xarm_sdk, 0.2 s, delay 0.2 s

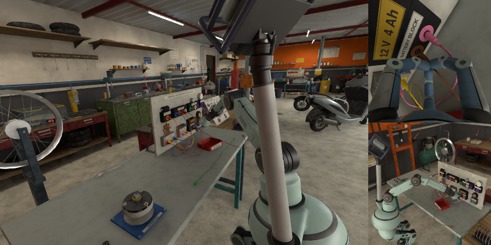R 645 -384 879, 72 10 -69, -68 -10 -72, 1, tips 0 -7 131, 9 2 133, -8 3 133. Base. Camera -164 689 1333, 63 -72 -28, -76 -65 -5
arm.set_servo_cartesian([644.7, -384.3, 878.8, -133.6, -0.3, -81.9])
arm.set_gripper_position(5)
arm.move_thumb(0.0, -7.4, 130.5)
arm.move_index(8.7, 2.5, 133.4)
arm.move_middle(-8.5, 2.7, 133.2)
base.move(0.0, 0.0, 0.0)

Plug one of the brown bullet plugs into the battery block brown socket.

arm.set_servo_cartesian([654.6, -382.6, 879.5, -133.5, -0.3, -82.0])
arm.set_gripper_position(0)
arm.move_thumb(0.0, -2.9, 127.5)
arm.move_index(-4.3, -2.5, 123.2)
arm.move_middle(4.4, -2.2, 123.9)
base.move(0.1, 0.0, 0.0)
